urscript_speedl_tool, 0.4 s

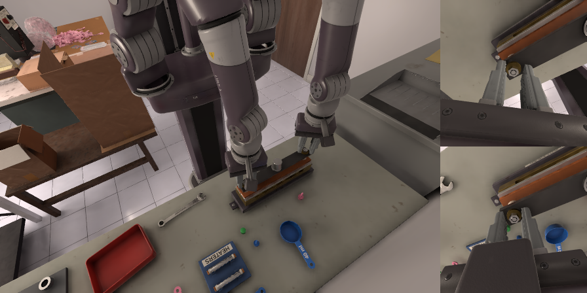R 27 496 291, -1 100 0, 98 1 22, 24. L 226 497 398, 1 100 1, -97 0 24, 24. Base. Camera 1436, -7 76 65, 100 9 0

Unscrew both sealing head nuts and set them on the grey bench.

speedl(in_tool([0.000, 0.001, 0.002, 0.00, 0.02, 2.17]), a=5) # right
rq_move(190) # right
speedl(in_tool([0.001, -0.001, 0.002, 0.00, 0.02, 2.18]), a=5) # left
rq_move(190) # left
set_base([0.000, 0.000, 0.000])
